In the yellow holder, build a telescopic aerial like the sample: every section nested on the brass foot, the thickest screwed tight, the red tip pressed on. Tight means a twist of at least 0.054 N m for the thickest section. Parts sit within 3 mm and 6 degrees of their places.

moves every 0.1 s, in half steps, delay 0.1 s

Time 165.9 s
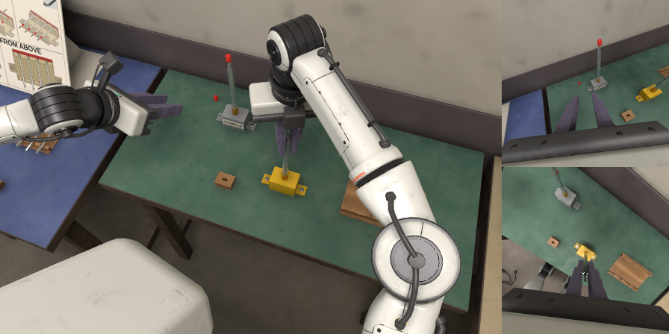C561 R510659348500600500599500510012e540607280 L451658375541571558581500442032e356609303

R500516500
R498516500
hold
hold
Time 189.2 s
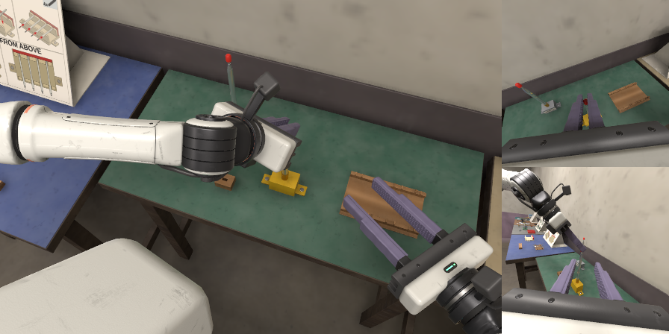C561 R536636314448518583585499553046e592638187 L511642350541570558581500442011e409587307

hold
L502510500
L502512500
L502514500
hold
L500516500
hold
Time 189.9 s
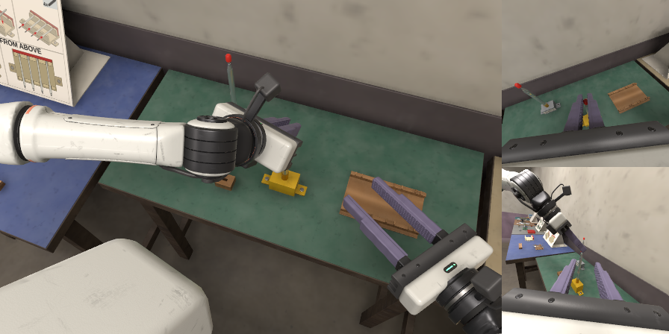C561 R536635314448518583585499553046e592638187 L511643350542569559581500442011e409587307

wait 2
L500514500
L500512500
L500508500
L498504500
L498502502
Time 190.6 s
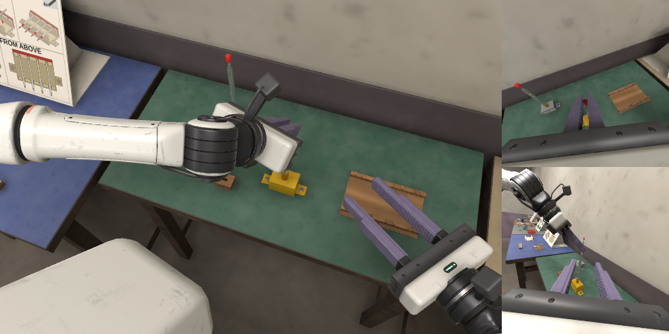C561 R536636314448518583585499553046e592638187 L511643350541570558581500442011e409587307

L498498502
L500496502
hold
hold
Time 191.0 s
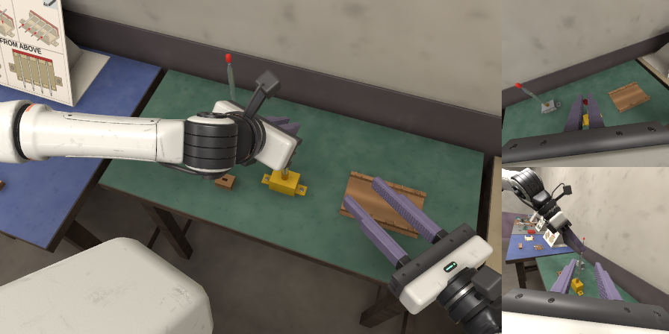C561 R536636315448518583585499553046e592638187 L511642350541571558581500442011e409587307

hold
L502500500
L502502498
hold
L500502496
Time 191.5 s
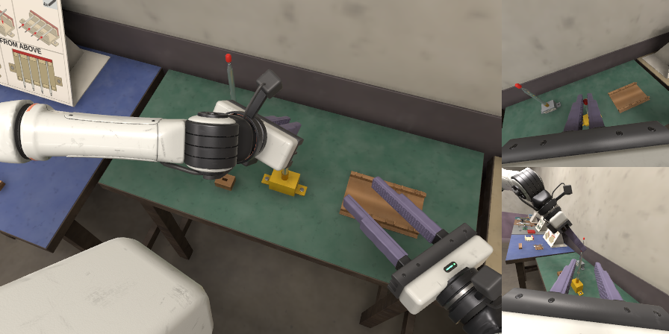C561 R536636315448518583585499553046e592638187 L511642350541571558581500442011e409587307

hold
hold
hold
L500500500500500500539
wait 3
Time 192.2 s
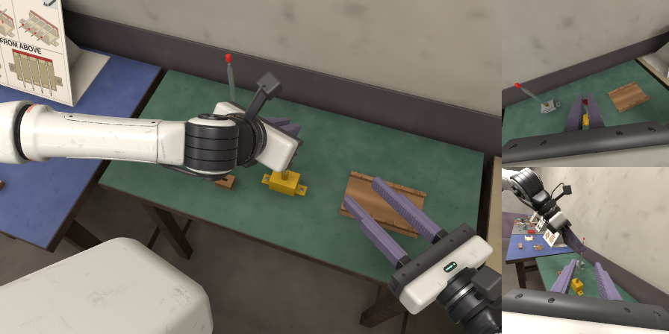C561 R536636315448518583585499553046e592638187 L511642349541571558581500442011e409587307

hold
hold
hold
L498498498
L496494496
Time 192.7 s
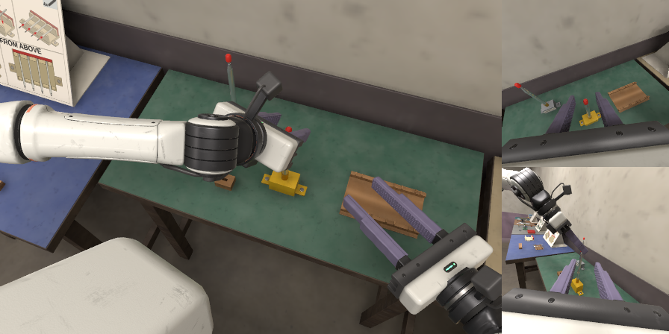C561 R536636315448518583585499553046e592638187 L511642349541571558581500442050e409587307

L496492492
L494488488
L490480484
L484476484
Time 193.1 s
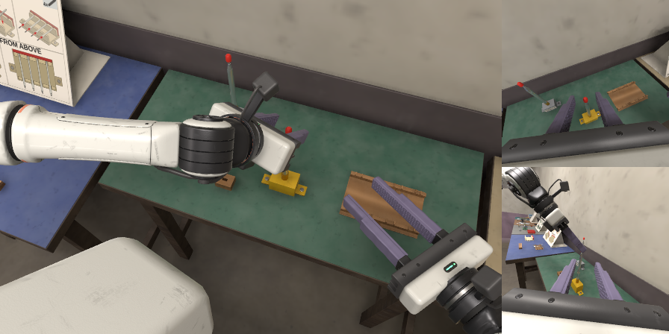C561 R536636315448518583585499553046e592638187 L510640347541571558581500442050e408586306

L478478487
L474478485
L470476485
L464482489
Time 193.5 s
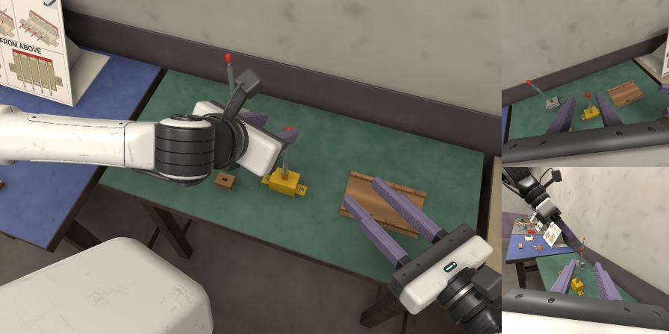C561 R536636315448518583585499553046e592638187 L505635344541570558581500442050e403583305

L460488495
L458492497
L456492497
L454492497
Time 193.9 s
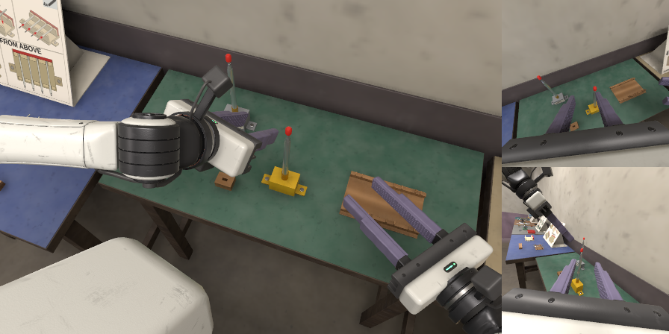C561 R536636315448518583585500553046e592638187 L496632342541570558581500442050e394583303

L456490497e458500487
L458490497
L456490497
L458492499
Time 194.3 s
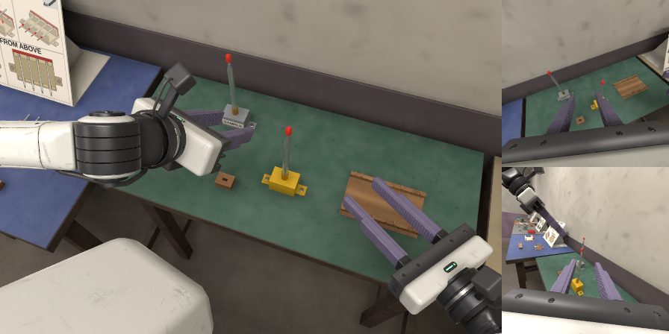C561 R536636314448518583585499553046e592638187 L486630342541570558581500442050e384584301

L466492501
L476494499
L482496499
L486498498
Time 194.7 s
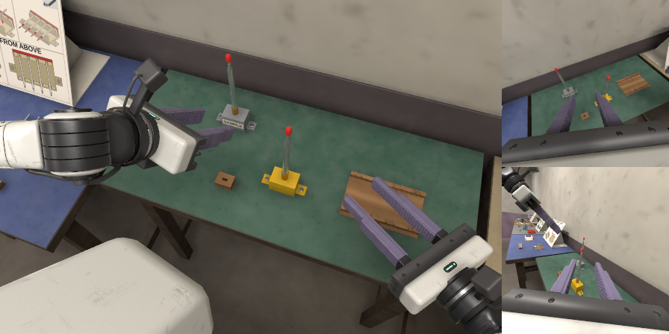C561 R536636315448518583585499553046e592638187 L479628342541570558581500442050e377586300

L492498498
L496498498
hold
hold
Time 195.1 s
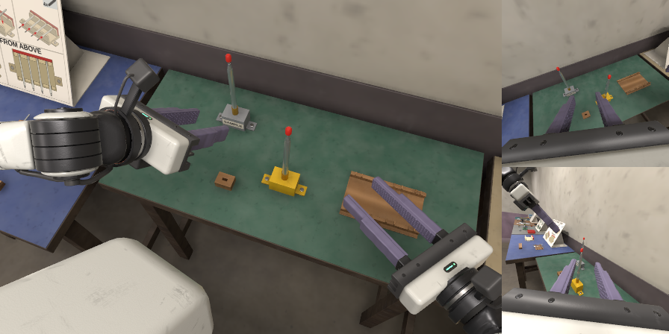C561 R536636314448518583585499553046e592638187 L477628341541571558581500442050e375586299

hold
hold
hold
hold
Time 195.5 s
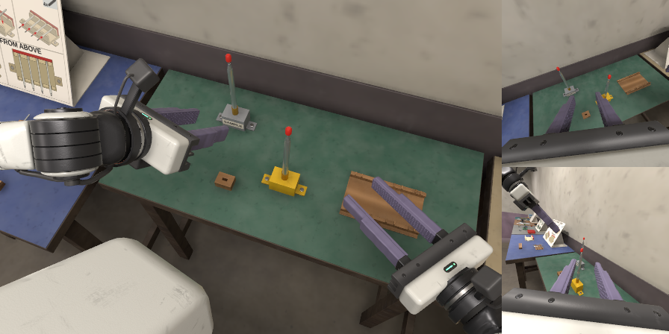C561 R536636315448518583585499553046e592638187 L477628341541571558581500442050e375586299

hold
hold
hold
hold
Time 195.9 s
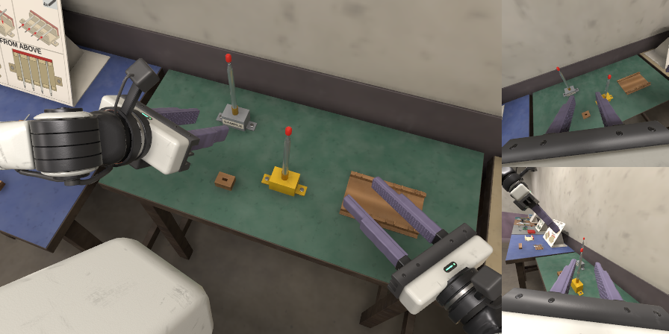C561 R536636315448518583585499553046e592638187 L477628341541571558581500442050e375586299

done
